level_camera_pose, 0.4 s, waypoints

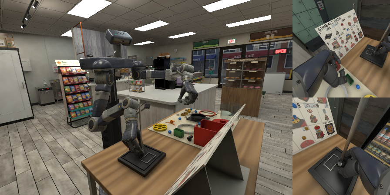R -38 372 543, 40 91 -14, -36 1 -93, 7, tips 15 35 124, 25 57 126, 7 58 125, -10 41 57, -22 41 52. L 193 210 716, -40 91 -12, -34 -3 94, 13, tips 17 -27 106, 18 -67 107, 6 -44 74, -10 -40 66, -21 -39 60. Base. Camera 1314, -1 22 98, 100 4 0
R491593386540591486464501407007t500500500i500500500m500500500r500500500l500500500 L548553429460591488466497594013t500500500i500500500m500500500r500500500l500500500 B500500500

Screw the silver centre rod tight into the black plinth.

R491593387528591469425500434000t502511497i497490497m499492496l500501499 Lt501501501r500500499
